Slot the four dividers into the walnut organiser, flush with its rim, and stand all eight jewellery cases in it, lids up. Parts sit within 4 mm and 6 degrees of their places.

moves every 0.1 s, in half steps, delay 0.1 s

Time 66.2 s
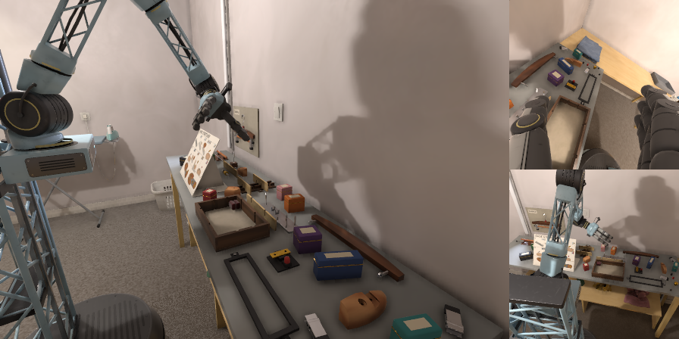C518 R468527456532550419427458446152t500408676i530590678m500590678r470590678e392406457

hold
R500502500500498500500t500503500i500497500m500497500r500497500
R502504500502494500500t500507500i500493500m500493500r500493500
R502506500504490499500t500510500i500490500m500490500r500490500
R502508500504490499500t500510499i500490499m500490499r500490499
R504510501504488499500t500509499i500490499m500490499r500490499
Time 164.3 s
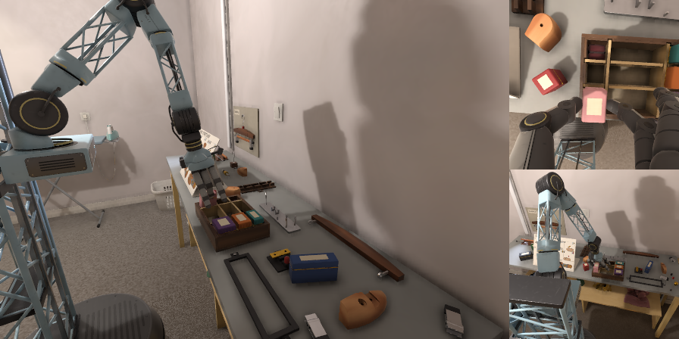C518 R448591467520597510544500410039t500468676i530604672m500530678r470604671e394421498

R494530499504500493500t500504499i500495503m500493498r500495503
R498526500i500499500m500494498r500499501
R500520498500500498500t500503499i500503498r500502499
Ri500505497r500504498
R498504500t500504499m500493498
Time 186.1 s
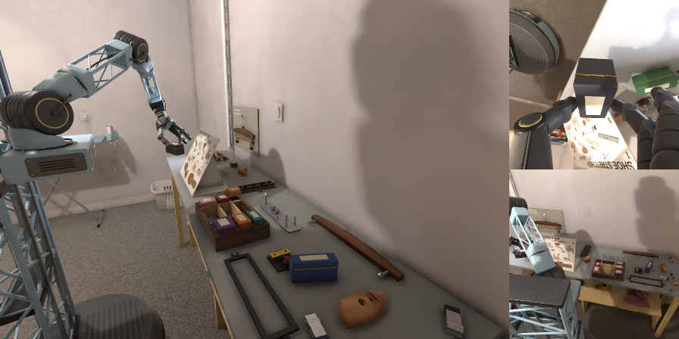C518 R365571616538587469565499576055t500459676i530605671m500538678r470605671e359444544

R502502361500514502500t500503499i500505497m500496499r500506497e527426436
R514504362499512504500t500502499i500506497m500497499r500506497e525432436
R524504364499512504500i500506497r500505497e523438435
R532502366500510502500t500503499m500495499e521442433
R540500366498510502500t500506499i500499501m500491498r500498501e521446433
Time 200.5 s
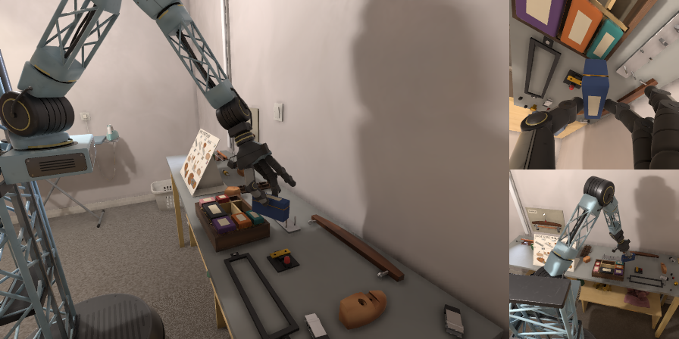C518 R502575430536588471564499577033t500470676i530595676m500526678r470606671e411420437

R432498610502546502500i500502499m500493498r500503498e498494563
R437502601502542502500t500504499i500503499r500503498e501500558
R447508589502536502500i500504498r500504497
R457514572501530504500i500504498m500494498r500504497
R470516553502520502500i500504498r500504497
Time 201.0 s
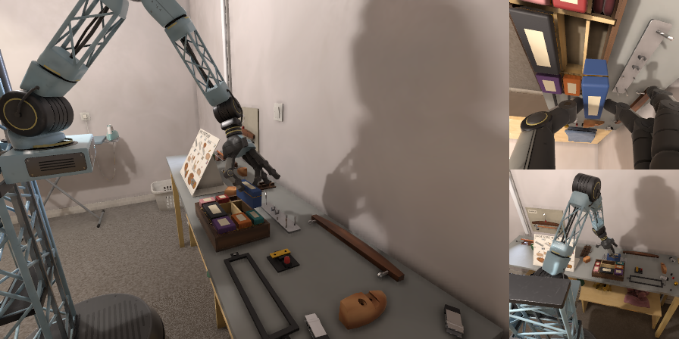C518 R486577455523589461587500549033t500470676i530599674m500526678r470608670e411420452

R482514535502512502500i500504498
R489508520502508502500
R496504509t500505499i500501500m500492498
Ri500499501
Ri500497501r500503498
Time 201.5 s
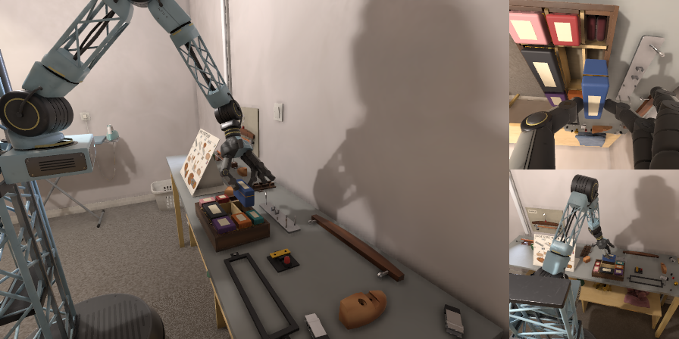C518 R483579460519590460590500543033t500470676i530603673m500526678r470608670e412421455

Ri500498501m500493498
R500500500t500504499i500499500
R498502500i500501499m500494498
R494506501500500498500i500502499r500502499
R493512503
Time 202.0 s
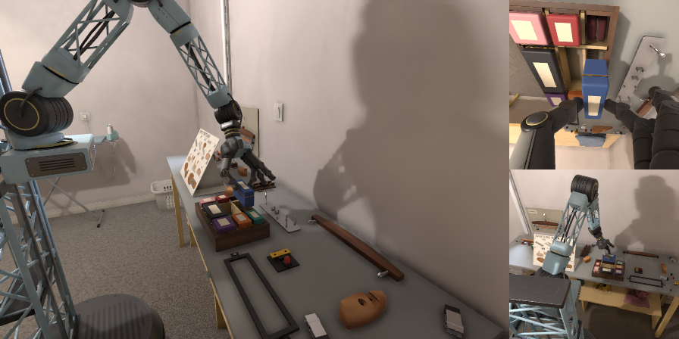C518 R482580460519590460590500544033t500470676i530601673m500526678r470611668e412421456

R495522503i500502499m500493498
R500528502t500505499i500499500
R500524500m500492498r500499501
R498518498i500498501r500498501
R501510496m500493498
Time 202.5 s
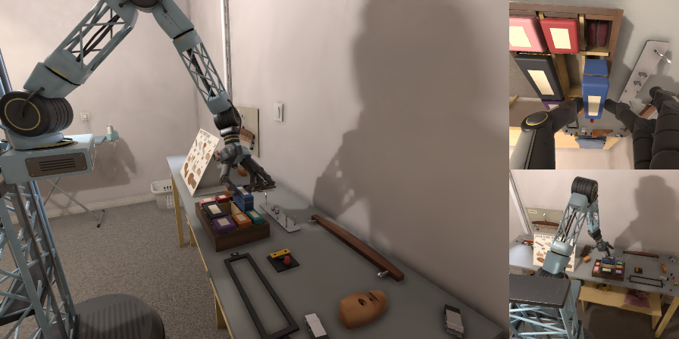C518 R482586460520590460590500543033t500470676i530601673m500526678r470611668e415425458

R503506495
R502508498498500498500t500504499i500501500r500497502e506508501
R497516503495500497500i500502499m500494499
R496526507493500496500i500502499
R496532509491500496500i500502499r500500499
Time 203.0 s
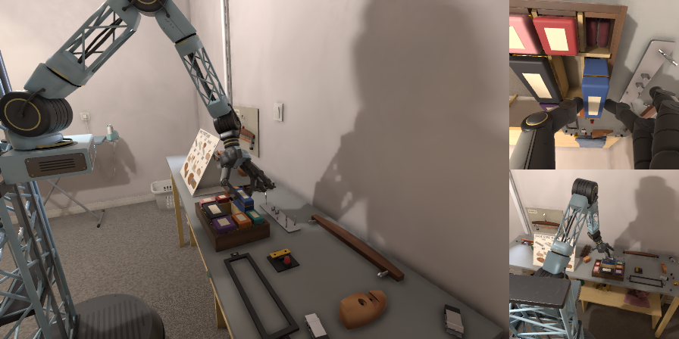C518 R482590460521588457590499543033t500470676i530602672m500527678r470607671e418428461

R497532505t500503499i500502499m500494498r500501499
R497530503497498497500t500502499i500504498m500495498r500501499
R500524500i500505497m500496499r500502499
R500516502t500503499i500506496m500496499r500503498
Rt500505499i500503498m500493498r500501499
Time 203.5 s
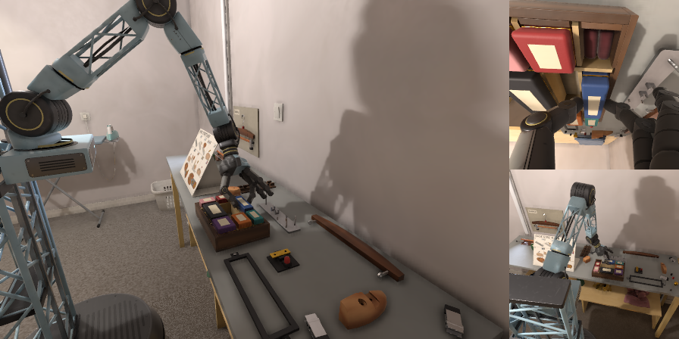C518 R482597461523586455590499544034t500470676i530607670m500527678r470608669e421433467

Rt500506499i500496502m500491498r500496502
Ri500492505r500493504
Ri500492505m500492498r500492505
Rt500503499i500497501m500495498r500497502
Rt500501500i500504497m500499500r500503498
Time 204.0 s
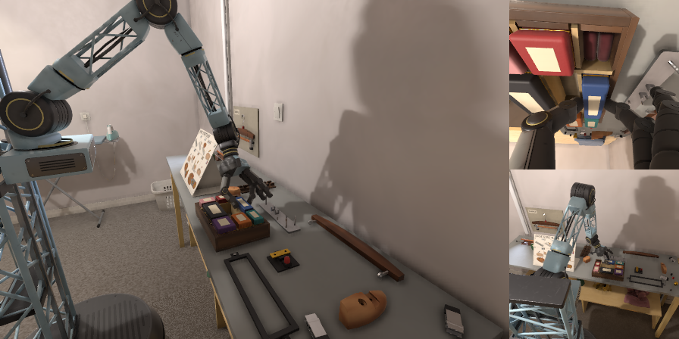C518 R482597461523586455590499544033t500470676i530601673m500526678r470602673e421433467

R500498500t500499500i500506496m500501500r500505497
R500496500
Rt500499500m500501500
Rt500498500i500501500r500501499
Rt500497500m500503500
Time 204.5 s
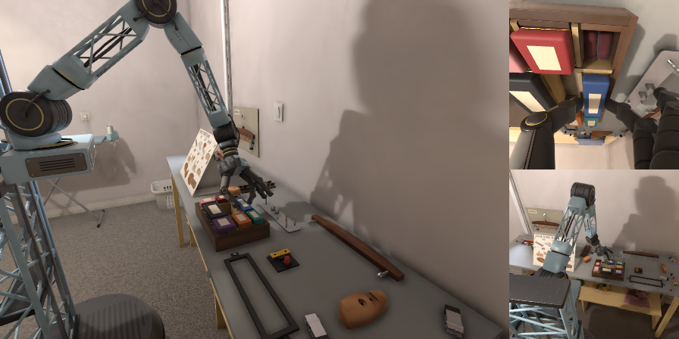C518 R482596461523586455590499544037t500468676i530608669m500529679r470607670e421433467

hold
Rt500499500i500504497r500506497
R500492500i500511493r500511493
R500476500i500513491r500512491
R501460504500504500500t500498500i500510492m500502500r500510492
R503452515502508502500t500495500i500505495m500505500r500507494e484476480
R507454534503514503500t500492500i500505496m500509500r500505496e489484483
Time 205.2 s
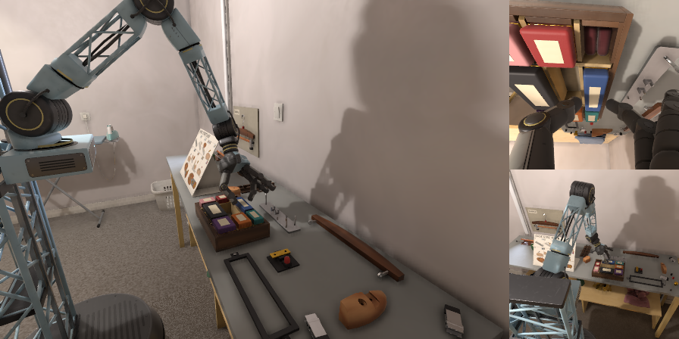C518 R482590462522586454591499543043t500466676i530619662m500532679r470621660e417429464

R512470556505518503500t500492500i500503497
R514486583506518501500i500503497
R512496609508516502500i500505496
R507500625509516504500i500505496e519532535
R502500630509514504500e518534537
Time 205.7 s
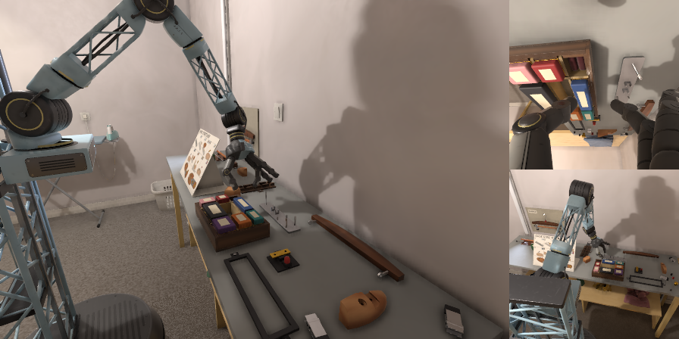C518 R484585483513589457596499528059t500458676i530620662m500540679r470625657e420432470

R497500631508512502500i500504496e513532544
R491496633508512500500e508528549
R485494630508510500500
R482492627508510502500
R477490628508510502500
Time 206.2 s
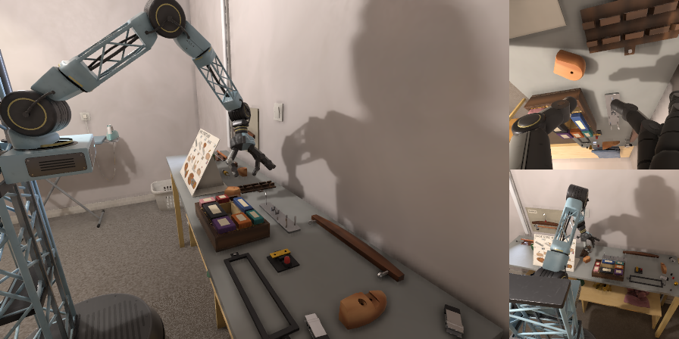C518 R482584518507592462599499517060t500457676i530624657m500540679r470625657e421440483

R473488629508508500500e495526552
R470486626506508499500e493526552
R466484624506508501500e490526555
R464484625506508501500e487528559
R460484622506508499500e483526558
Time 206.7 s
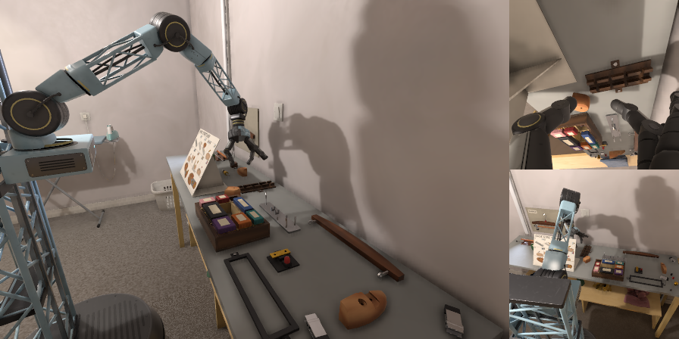C518 R473580553503594467600500508060t500457676i530625657m500540679r470625657e419448499

R458484622508508500500e481526557
R455482621508508500500e479528559
R451484620506508499500e476532560
R449484618506508499500
R447484617508508500500
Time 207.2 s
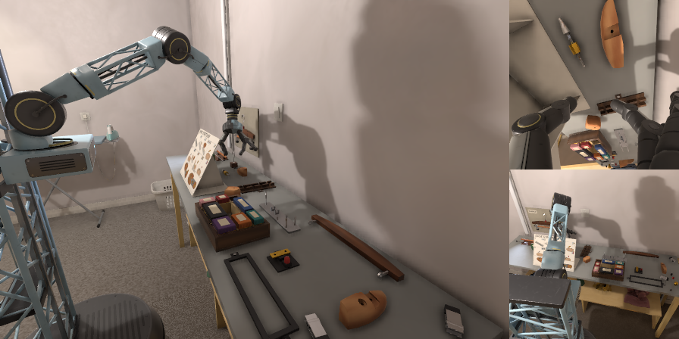C518 R461576586501596472600499501060t500457676i530625657m500540679r470625657e413456515

R443486616508508500500
R439490616508508500500
R435492615510508500500e467538556
R432496610511508498500e466538552
R431500608513508499500
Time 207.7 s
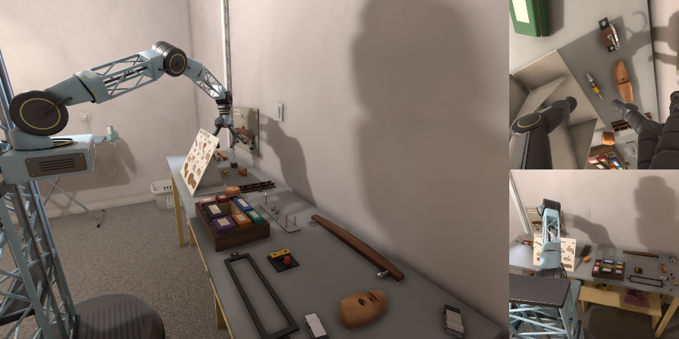C518 R445572618499598480600500493060t500457676i530625657m500540679r470625657e403467532

R425508606515508499500
R422518601519508498500
R423530589523506497500
R428542574526506495500e479494510
R440552556528506496500
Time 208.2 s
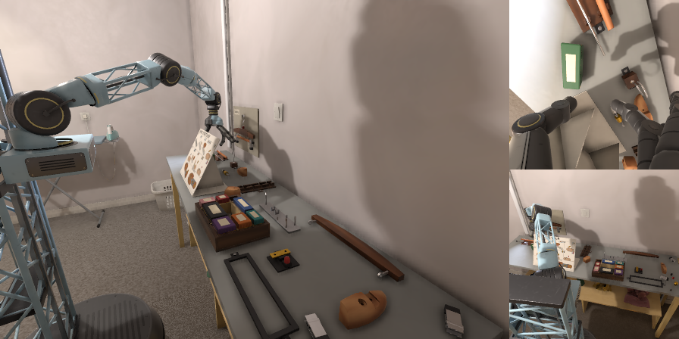C518 R424577644499600495599500486060t500457676i530625657m500540679r470625657e393473542

R456552533528504496500
R474542515523502497500
R487528503515502499500
R494516499508500500500
hold
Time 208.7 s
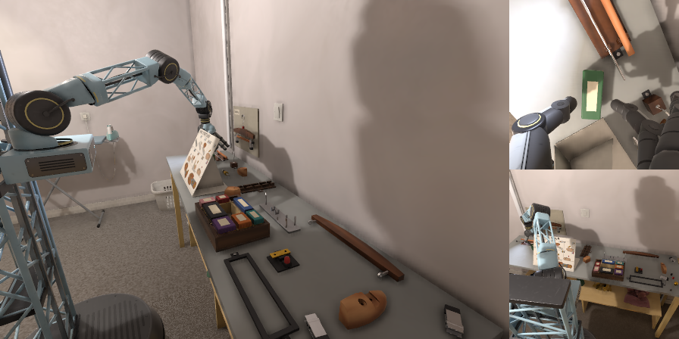C518 R415588652502599512598500482060t500457676i530625657m500540679r470625657e393469541

R500500498
hold
hold
R498512500
R498524500
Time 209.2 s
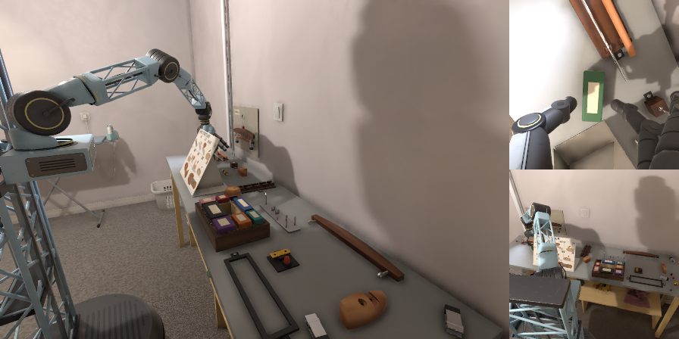C518 R415589652502599513598500483060t500457676i530625657m500540679r470625657e393469541

R498534500
R498534502t500502500m500497500
R498530500t500505500m500494500
R500524500t500505500
R500512498t500505500m500494500
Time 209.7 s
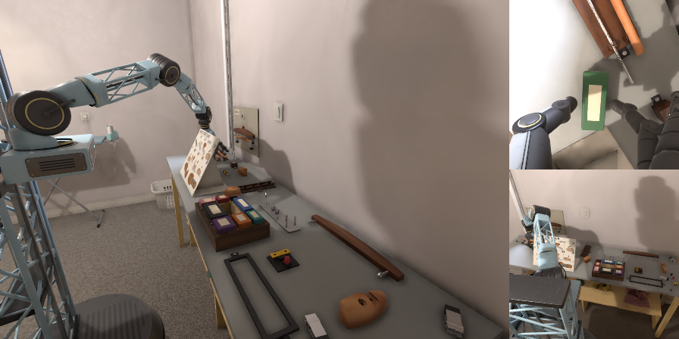C518 R415597652502599513598500483054t500460676i530625657m500537679r470625657e393474543

R500502500t500506500
R500498500t500503499i500500501m500496499
Rt500506498i500496503m500490497r500498502
R500494500t500509498i500493506m500485496r500493506
R500488500t500510498i500490508m500485496r500492507
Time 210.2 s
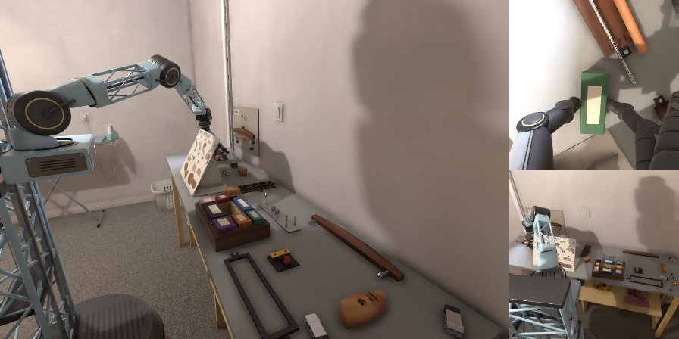C518 R415598652502599513598500483043t500465676i530621660m500531678r470624658e393474543

R500478498i500493505m500485496r500492507
R500472498t500509498i500496503m500487496r500492506
R500468500t500508498i500499501m500488497r500492506e505484489
R500472500t500507498m500489497r500493505
R500482498t500506499i500500499m500490498
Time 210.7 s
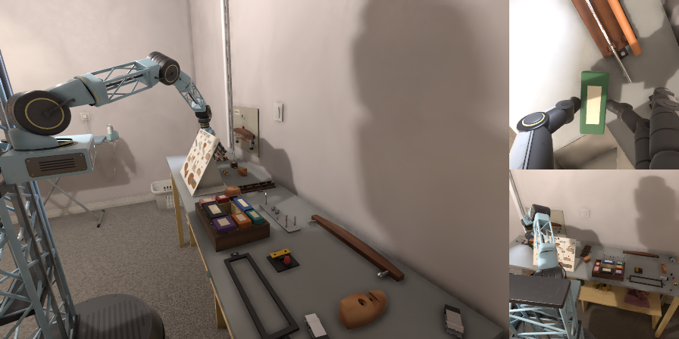C518 R414592652502599513598500483042t500465676i530608670m500531678r470611668e394470541

Ri500499500r500498501
Ri500498501
R502500500i500494504m500491498r500499501
R502496500t500505499i500493504m500492498r500496502
R508484500500504500500i500497502m500493498r500497502
